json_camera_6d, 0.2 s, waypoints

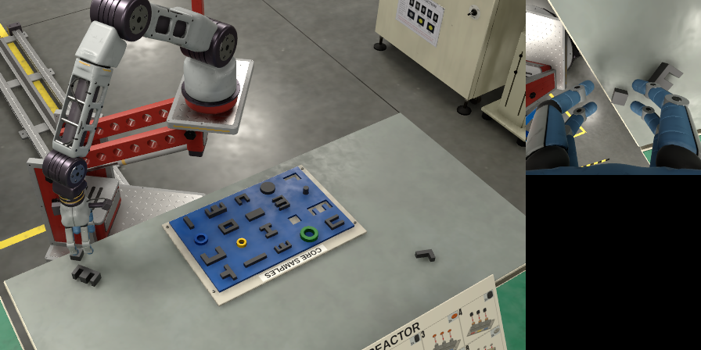R -460 165 1830, -1 72 70, 12 69 -71, 54, tips 19 -35 146, 18 35 146, -18 34 146, -18 -34 146. Base. Camera 1443, 1 -72 -69
{"arm": {"position": [-0.460, 0.165, 1.830], "rotation": [0.993, -0.076, 0.088, 0.116, 0.691, -0.713], "gripper": 0.054, "thumb": [0.019, -0.035, 0.146], "index": [0.018, 0.035, 0.146], "middle": [-0.018, 0.034, 0.146], "ring": [-0.018, -0.034, 0.146]}, "base": [0.000, 0.000, 0.000]}

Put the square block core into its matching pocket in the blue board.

{"arm": {"position": [-0.498, 0.178, 1.830], "rotation": [0.984, 0.131, -0.120, -0.177, 0.680, -0.712], "gripper": 0.053, "thumb": [0.019, -0.035, 0.146], "index": [0.018, 0.035, 0.146], "middle": [-0.018, 0.034, 0.146], "ring": [-0.018, -0.034, 0.147]}, "base": [0.000, 0.000, 0.000]}
